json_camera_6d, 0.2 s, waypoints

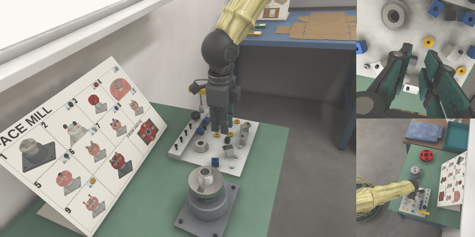R 130 17 679, 14 78 61, 49 -59 65, 22. Base. Camera 522, -14 -78 -61
{"arm": {"position": [0.130, 0.017, 0.679], "rotation": [-0.863, -0.205, 0.461, 0.486, -0.587, 0.648], "gripper": 0.022}, "base": [0.000, 0.000, 0.000]}

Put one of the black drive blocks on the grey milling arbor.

{"arm": {"position": [0.132, 0.032, 0.691], "rotation": [-0.863, -0.205, 0.461, 0.486, -0.587, 0.648], "gripper": 0.022}, "base": [0.000, 0.000, 0.001]}
